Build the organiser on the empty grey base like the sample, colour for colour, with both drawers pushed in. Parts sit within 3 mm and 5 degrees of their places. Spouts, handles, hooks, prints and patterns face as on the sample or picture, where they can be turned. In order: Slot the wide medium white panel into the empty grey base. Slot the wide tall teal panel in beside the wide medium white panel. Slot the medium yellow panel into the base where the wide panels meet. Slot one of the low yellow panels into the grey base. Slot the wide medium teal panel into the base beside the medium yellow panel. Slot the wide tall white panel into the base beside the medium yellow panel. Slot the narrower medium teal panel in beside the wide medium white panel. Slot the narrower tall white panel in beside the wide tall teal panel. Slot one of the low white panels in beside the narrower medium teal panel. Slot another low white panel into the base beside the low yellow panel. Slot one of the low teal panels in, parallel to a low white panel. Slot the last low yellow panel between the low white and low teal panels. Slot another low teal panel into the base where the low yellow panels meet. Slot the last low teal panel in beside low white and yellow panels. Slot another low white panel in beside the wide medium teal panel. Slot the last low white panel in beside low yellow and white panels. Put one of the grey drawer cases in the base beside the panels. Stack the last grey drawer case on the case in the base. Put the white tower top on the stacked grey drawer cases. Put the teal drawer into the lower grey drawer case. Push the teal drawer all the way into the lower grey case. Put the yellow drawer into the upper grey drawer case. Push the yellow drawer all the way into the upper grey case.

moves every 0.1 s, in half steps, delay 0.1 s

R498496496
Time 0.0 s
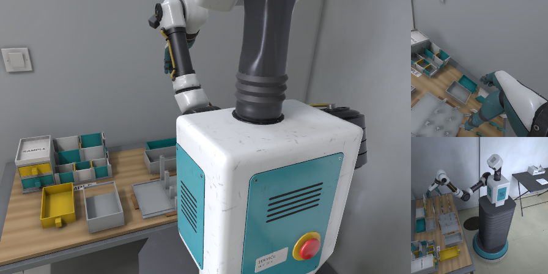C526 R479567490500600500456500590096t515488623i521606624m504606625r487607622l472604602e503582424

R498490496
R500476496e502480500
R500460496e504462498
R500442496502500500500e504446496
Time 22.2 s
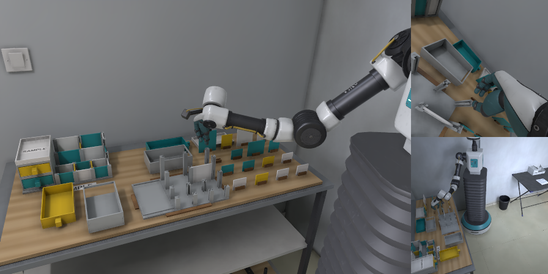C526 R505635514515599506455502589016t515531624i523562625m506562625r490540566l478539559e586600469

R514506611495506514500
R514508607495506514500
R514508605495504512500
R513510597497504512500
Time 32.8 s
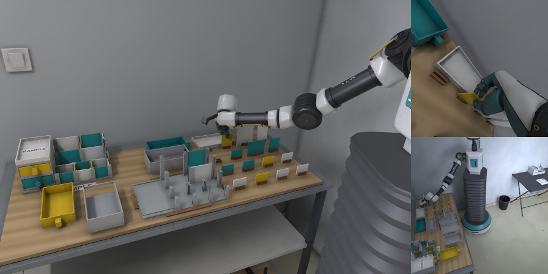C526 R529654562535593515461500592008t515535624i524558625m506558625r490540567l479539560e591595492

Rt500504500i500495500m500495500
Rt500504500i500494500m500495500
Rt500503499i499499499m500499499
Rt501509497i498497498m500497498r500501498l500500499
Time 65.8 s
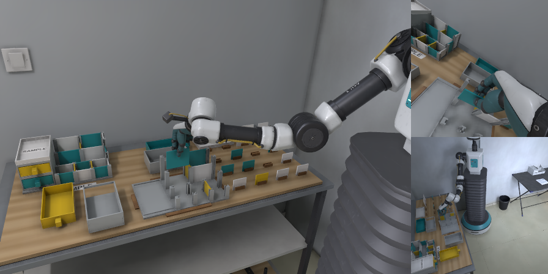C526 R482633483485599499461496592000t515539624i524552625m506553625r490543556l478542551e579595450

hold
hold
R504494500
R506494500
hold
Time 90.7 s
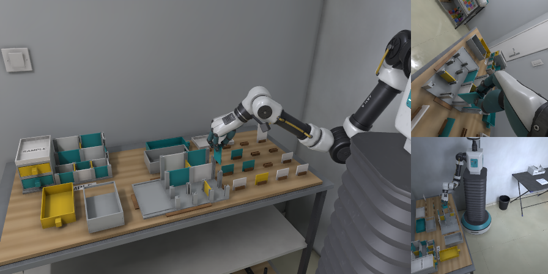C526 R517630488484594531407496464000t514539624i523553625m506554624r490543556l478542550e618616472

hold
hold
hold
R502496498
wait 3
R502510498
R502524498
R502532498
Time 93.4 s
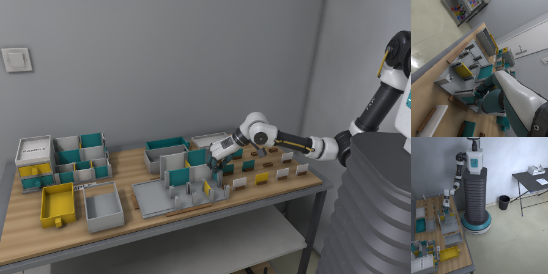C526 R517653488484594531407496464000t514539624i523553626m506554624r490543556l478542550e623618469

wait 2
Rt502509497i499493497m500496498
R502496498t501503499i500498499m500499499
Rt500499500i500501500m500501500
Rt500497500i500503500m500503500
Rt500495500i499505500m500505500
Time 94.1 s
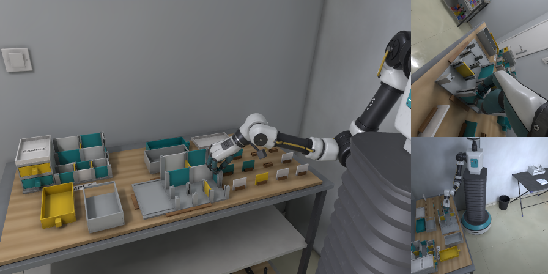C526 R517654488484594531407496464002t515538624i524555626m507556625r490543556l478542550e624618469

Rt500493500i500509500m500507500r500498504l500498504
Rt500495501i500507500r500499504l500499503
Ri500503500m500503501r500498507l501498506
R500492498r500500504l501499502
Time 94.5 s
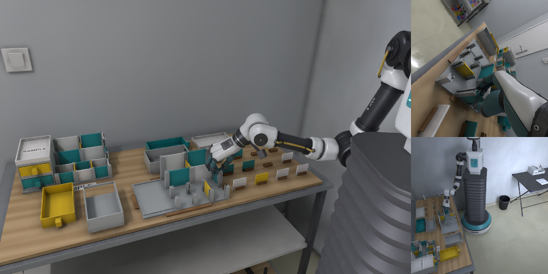C526 R517654488484594531407496464016t515532624i524563625m507562625r490542559l478541554e624618469

R500474498r500500503l500500502
R500448498r500500502l500500502
R502418502500508498500r500500502
R503398508500516498500r500500502
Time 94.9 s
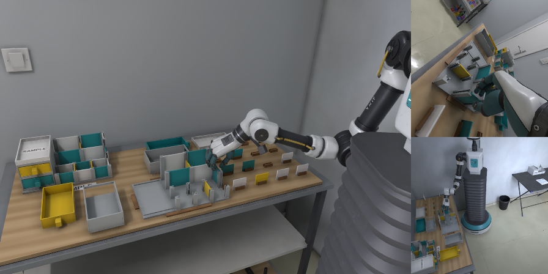C526 R517648488484594531407496464016t515531625i523562625m507563626r490541564l478540557e623618470

R508396521500524500500r500500502l500500502
R516406533500526500500r500499501
R524426550498530500500r500499501
R533440565498534500500l501500501
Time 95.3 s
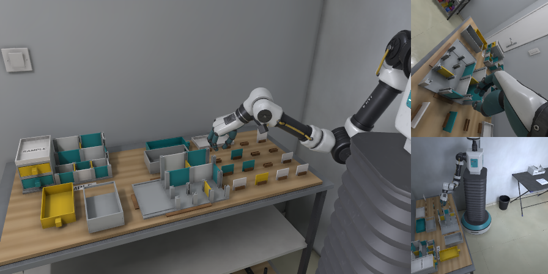C526 R519629493489594533402496478016t515531625i523562625m507563626r490541566l478540559e619616472

R540464579498538500500
R546480588498538500500
R547496592498540500500
R549504590498540500500
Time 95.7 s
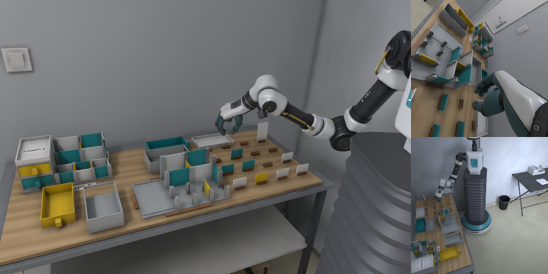C526 R527623509497594533400496503016t515531625i523562625m507563626r490540566l479539560e623612487

R551514590498542500500
R552518588498542498500
R551520590500542498500
R551520590500540500500
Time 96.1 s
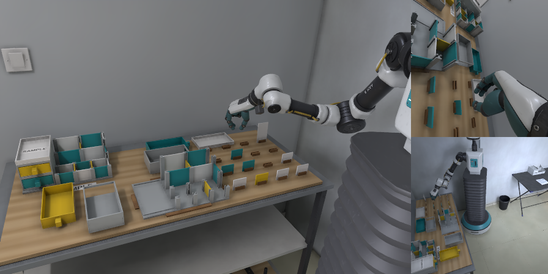C526 R538627527507595530405497531016t515531625i523562625m507563626r490540566l479539560e633604504

R553520590498540500500
R555518590498542500500
R556514588498542500500
R557514591500542500500
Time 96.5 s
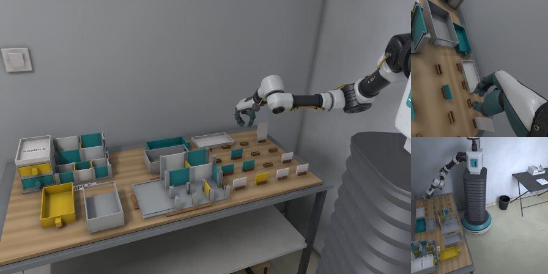C526 R548631545515595526417498555016t515531625i523562625m507563626r490540566l479539560e642591519

R560514589498540500500
R560514589498540500500
R562514589498540500500
R562514589498542500500
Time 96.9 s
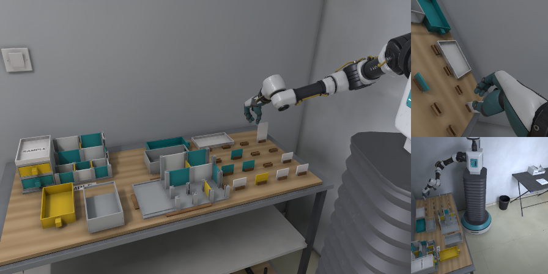C526 R560634562521596520434499575016t515531625i523562625m507563626r490540566l479539560e646572530

R560516585498540500500
R555516574500536500500
R542518555500526500500
R528518532500516500500
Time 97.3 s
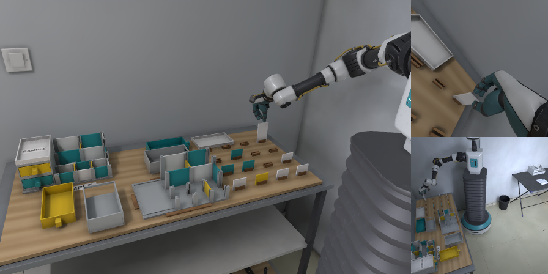C526 R571638578525596513455499590016t515531625i523562625m507563626r490540566l479539560e645560535

R513512513500508500500
hold
hold
hold
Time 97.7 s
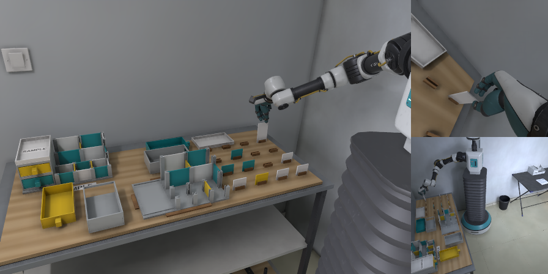C526 R574641581526596512460500592016t515531625i523562625m507563626r490540566l479539560e646567533

hold
R500512502
R498526504500500502500t500506500i500495500m500494500
R498538500
R498530498t500506500i500495500m500494500
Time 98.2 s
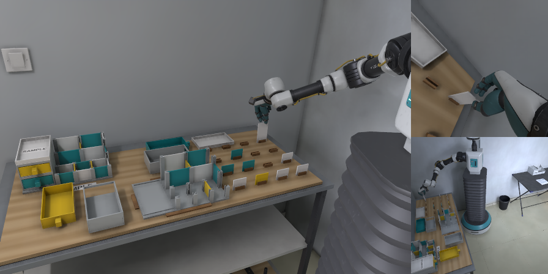C526 R573644582526596511460500592014t515532625i524561626m507562626r490540566l479539560e646573530

R500518496500500500500t500506500i500494500m500494500
R500504498t500506500i500495500m500494500
Rt500504500i500494500m500497500
Rt501507497i499498499m499497498r500500499l500500499
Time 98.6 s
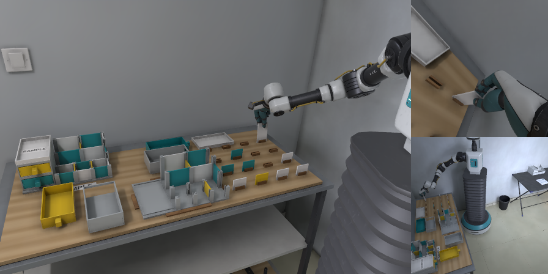C526 R573648582525596511460500592001t515538625i524555626m507555626r490540566l479539560e645579526

Rt502513494i499496497m499495496r500500497l500500497
Rt502517493i498494496m499493495
Rr500500497l501500497
Rt502515495r500500497l501500498
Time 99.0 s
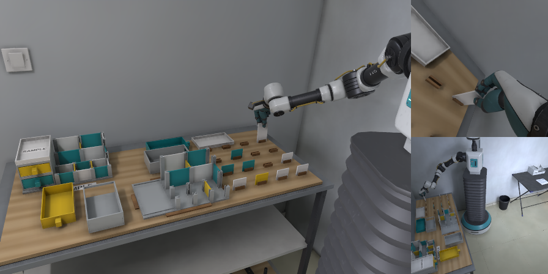C526 R573648582525596511460500592000t515540624i524554625m506554625r490540564l479540557e645580526

Rr500500497l501500498
R500484498r500500497l500500498
R500464500
R498448498t502514495r500501497l500500498
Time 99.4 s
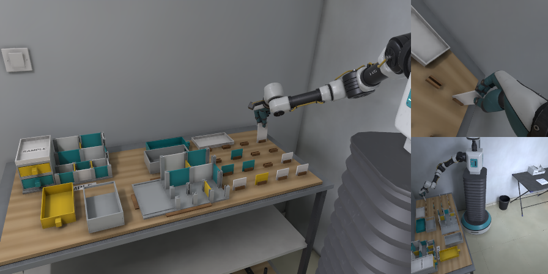C526 R573648582525596511460500592000t515540624i523554625m506555625r490540561l479540555e645579527

R494444494500498500500
R481454481500492500500l500501498
R462466467500482500500m500493497r499501498
R442478448500472500500
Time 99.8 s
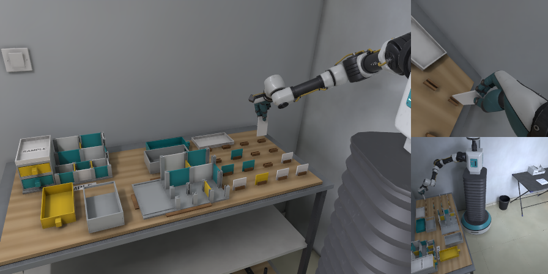C526 R572639581525596512459499591000t515540624i523554625m506554625r491541558l479540553e645564534

R427482434500464500500
R417484426500458502500r500502499l500501499
R417482424500456502500
R422484422500458502500
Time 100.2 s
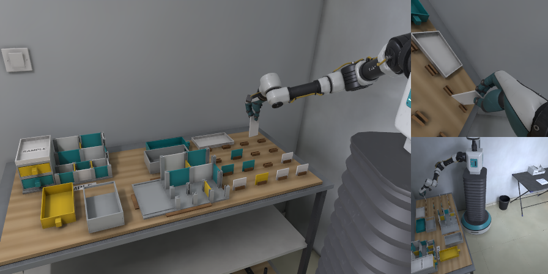C526 R559635570521596517440499580000t515540624i523554625m507555625r490542556l478541552e643576529

R426482422500458502500
R430482421502456502500
R434478423502456502500
R436478421500456502500
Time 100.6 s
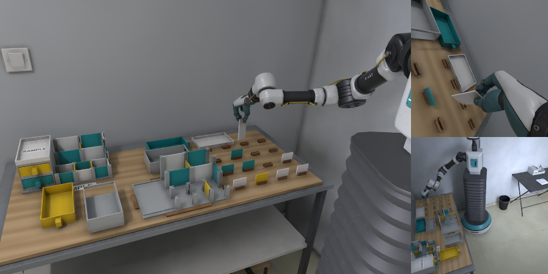C526 R544633556515596522420499559000t515540624i523554625m507555625r490543556l478542551e637588521

R440474421500458502500
R444474422500458500500
R446472422500458502500
R450472422500456502500
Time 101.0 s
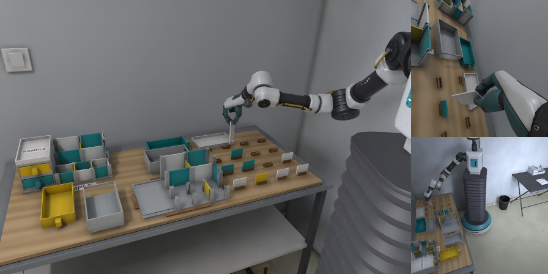C526 R532628541507596526406498534000t515540624i523554625m507555625r490543556l478542551e630597513

R454470422500456502500
R458468423500458502500
R460468421500458502500
R462468421500456502500
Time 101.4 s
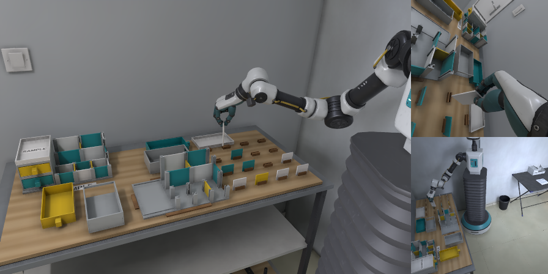C526 R522623526499596527400497506000t515540624i523554625m507555625r490543556l478542551e623601506

R464470421500456500500
R468472423502458502500
R471478426500462502500
R478490440500468502500
